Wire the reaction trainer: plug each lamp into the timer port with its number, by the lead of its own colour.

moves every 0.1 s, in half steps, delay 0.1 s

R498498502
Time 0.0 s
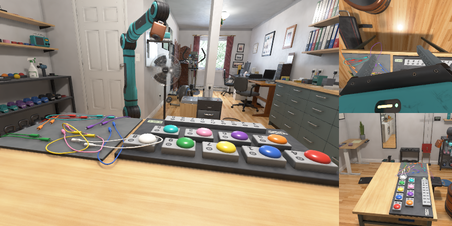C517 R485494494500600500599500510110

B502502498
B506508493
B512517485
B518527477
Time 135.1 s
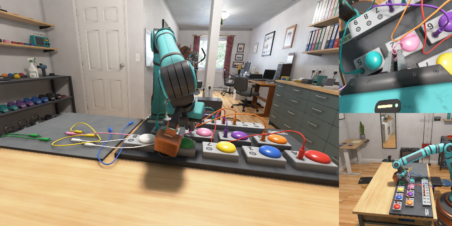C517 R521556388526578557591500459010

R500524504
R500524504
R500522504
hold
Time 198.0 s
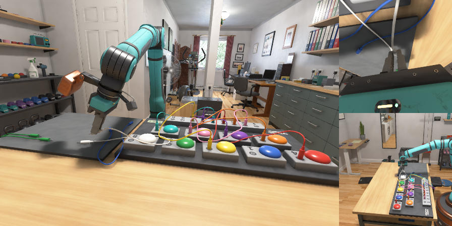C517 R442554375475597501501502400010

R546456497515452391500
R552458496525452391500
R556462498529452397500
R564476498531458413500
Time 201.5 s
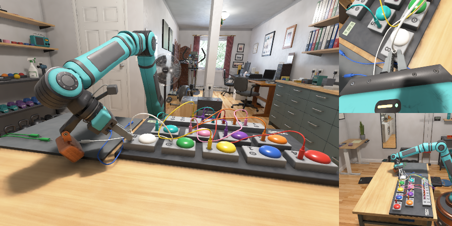C517 R470559371564569534547500412011

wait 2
R500506502
R500498502
R500496502
hold
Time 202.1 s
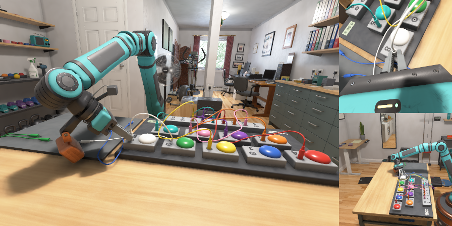C517 R470559371563570534547500412010

hold
R500498502500500502514
R498498502
R492490498
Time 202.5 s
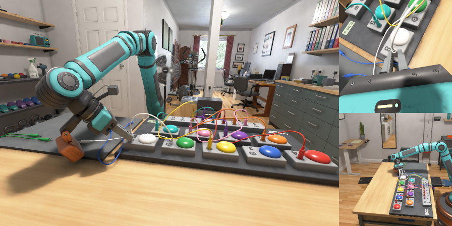C517 R470559371563570534547501412024

R484474494
R476444489
R472412487496502502500
R470384495489502518500
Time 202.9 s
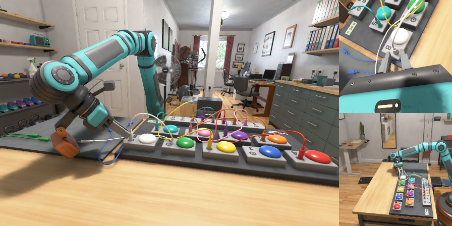C517 R467552369562571534547501412024

R466372505477504539500
R449392518466506565500
R429426526457508585500
R411462531453508599500
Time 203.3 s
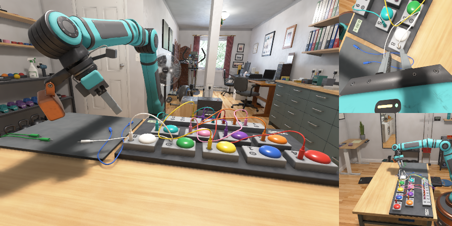C517 R459534371538590519544500410024

R403486531451508606500
R403506531451508608500
R405522531453508607500
R415542529457508601500
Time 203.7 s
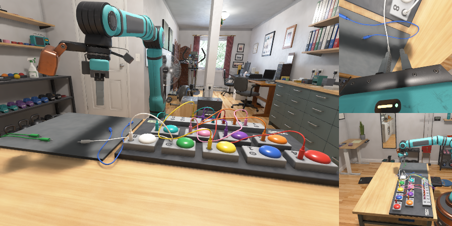C517 R443534376479597492539501408024

R425558524461506595500
R441578518468504575500
R456592515478502555500
R472588511487500530500
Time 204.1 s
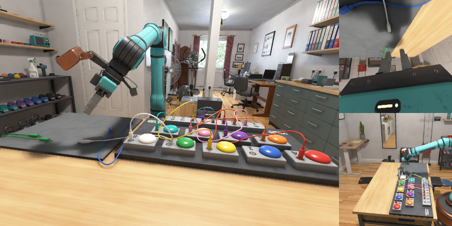C517 R431545379437574477535500406024

R482572509
R492542506
hold
hold
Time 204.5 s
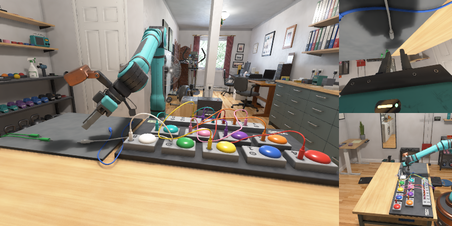C517 R429555380433569475535500406024

hold
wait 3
R498512502
R496528502
R494552502
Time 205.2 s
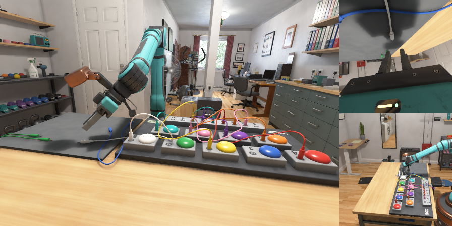C517 R429557380433570475535500406024

R494564502
R496562502500502500500
R498548502
R500526502
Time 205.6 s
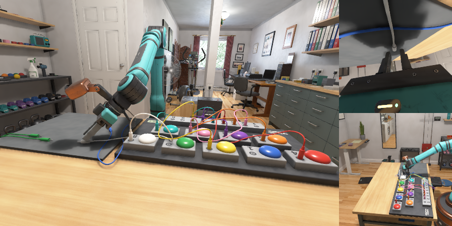C517 R428567380432570475534500406024

hold
hold
R500498502500500500475
hold
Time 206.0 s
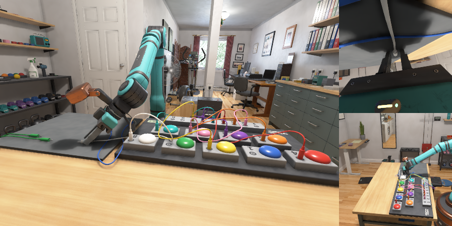C517 R428568380432570475534500406021

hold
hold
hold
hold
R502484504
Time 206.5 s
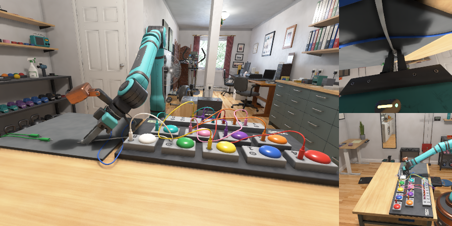C517 R428568380432569475534500406010

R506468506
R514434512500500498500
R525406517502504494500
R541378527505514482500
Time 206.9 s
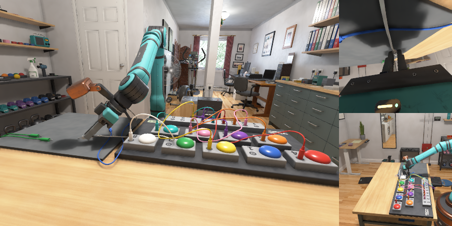C517 R430560381433570476534500406011

R557366536509524468500
R580376552513536452500
R600396565512544442500
R618428576510550432500
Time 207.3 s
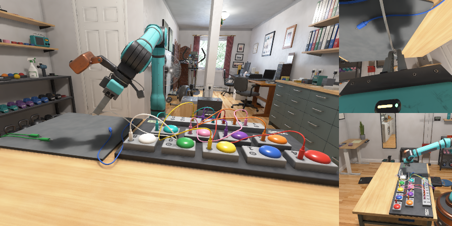C517 R442540389448585490517499401010

R629454580506554424500
R633472584500558420500
R633480584491558418500
R631484582485558418500
